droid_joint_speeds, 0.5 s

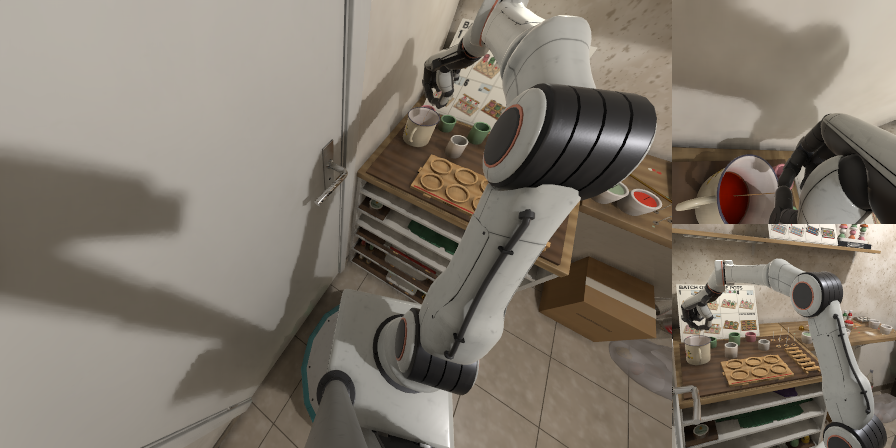R joints 3 24 74 0 52 -54, 785 6 147, 10 -18 -98, 89 46 1, 0, tips 24 56 155, 27 74 157, 10 62 96, -14 59 85, -30 57 77. Torso joints 377. Camera 8 171 578, 50 11 -86, 21 -98 0

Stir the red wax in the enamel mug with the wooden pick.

[-0.13, -0.19, -0.06, -0.38, 0.19, 0.40, 1.00, 0.000, 0.000, 0.000, 0.000, 0.000, 0.000, 0.000, 0.000, 0.000, 0.000, 0.000, 0.000, 0.000, 0.000, 0.000, 0.000]
